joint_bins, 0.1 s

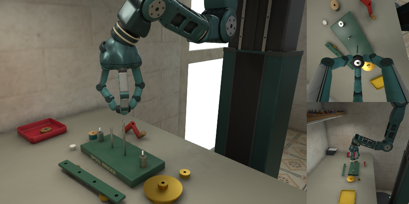R joints -11 0 109 -34 -87 -123, 409 5 163, -1 1 -100, -64 77 1, 30, tips 0 -24 152, 20 12 152, -21 12 152. Torso joints 834. Base. Camera 628 484 340, -51 -80 -31, -84 54 0

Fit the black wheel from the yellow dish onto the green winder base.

137 130 123 128 131 129 27 128 128 128 128 128 128 128 128 128 128 128 128 128
